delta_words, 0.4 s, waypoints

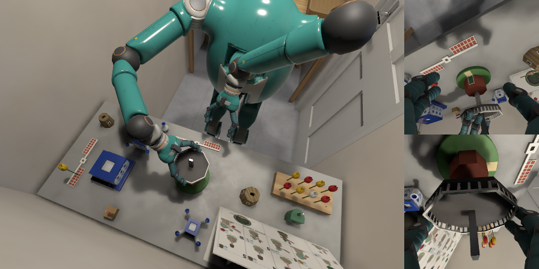R -23 670 225, 57 80 -17, 34 -4 94, 113, tips 0 -67 146, 12 67 146, -12 58 148. L 87 673 384, -23 87 -44, 68 -18 -71, 94, tips 0 56 145, 12 -55 147, -12 -55 147. Base. Camera 832, 3 89 46, 100 -3 0

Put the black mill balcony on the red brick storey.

R down 60 near 1 tipaway 0 close 15t500515503i500476503m500499500 L right 0 open 1t500500500i500500500m500500500 B500500500
